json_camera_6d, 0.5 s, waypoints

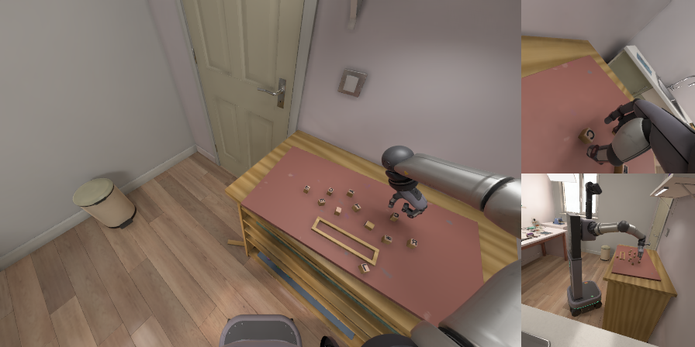R 444 116 576, 1 66 75, 77 48 -43, 27, tips 13 12 105, 13 66 105, 6 37 62, -8 34 55. Base. Head 0 48. Camera 1431, 0 -67 -74
{"arm": {"position": [0.444, 0.116, 0.576], "rotation": [0.640, -0.585, 0.498, 0.768, 0.477, -0.428], "gripper": 0.027, "thumb": [0.013, 0.012, 0.105], "index": [0.013, 0.066, 0.105], "middle": [0.006, 0.037, 0.062], "ring": [-0.008, 0.034, 0.055]}, "base": [0.000, 0.000, 0.000], "head": [0.000, 0.837]}

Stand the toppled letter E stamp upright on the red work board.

{"arm": {"position": [0.399, 0.114, 0.563], "rotation": [0.951, -0.307, -0.044, 0.204, 0.726, -0.657], "gripper": 0.026, "thumb": [0.013, 0.012, 0.105], "index": [0.013, 0.066, 0.105], "middle": [0.006, 0.037, 0.062], "ring": [-0.008, 0.034, 0.055]}, "base": [0.000, 0.000, 0.000], "head": [0.000, 0.837]}
